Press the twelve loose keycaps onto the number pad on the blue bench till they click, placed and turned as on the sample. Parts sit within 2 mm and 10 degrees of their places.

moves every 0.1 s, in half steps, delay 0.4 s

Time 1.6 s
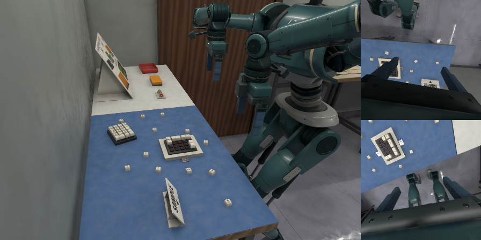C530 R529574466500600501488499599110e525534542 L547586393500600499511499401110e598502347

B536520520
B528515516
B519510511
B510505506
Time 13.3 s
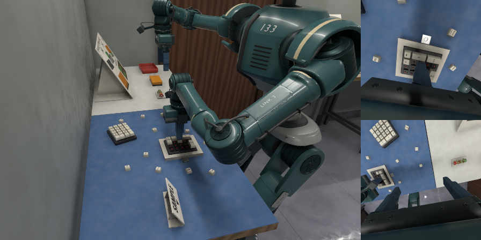C530 R484574493500600501476500597110e513538560 L502626432500600500597500524000e528578363

hold
L500498500
L497482497
L479474484503498500500
L456478464501496501530
L428490446500494500500
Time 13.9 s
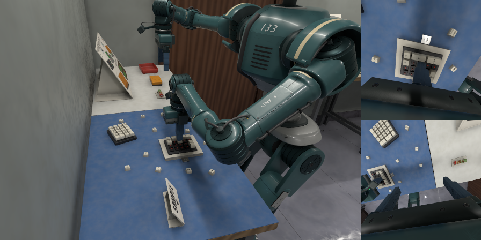C530 R484574493500600501476499597110e513538560 L502626433500600500597500524000e528579363

L408498433500492500500
L399500427500492500500
L399498424500492500500
L398500426501492501500
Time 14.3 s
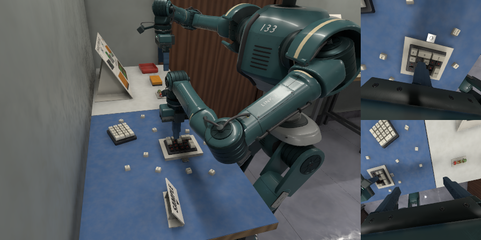C530 R484574493500600501476500597110e513538560 L497622429500600500597500526000e527576360

L404506429501494501500e485482511
L424522445500494503500e488494519
L450536464499494501500
L475536482
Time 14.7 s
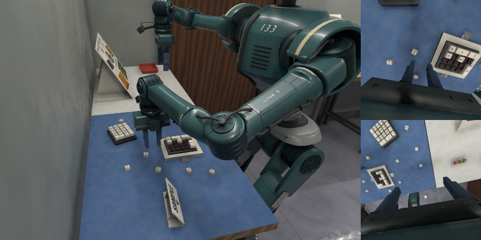C530 R484574493500600501476500597110e513538560 L476622414501600500595499532030e525570357

L492526494
L499514501500498503500
hold
L500502500500500500500
